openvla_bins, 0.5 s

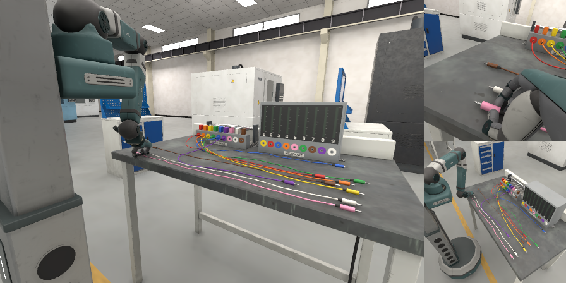R -357 73 967, -42 75 51, 56 -23 79, 0, tips 19 38 105, 18 59 107, 6 44 68. Base. Camera 260, 0 -98 -20

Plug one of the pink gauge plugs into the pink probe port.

128 118 126 128 128 128 0 128 128 128 128 128 128 128 128 124 128 128 128
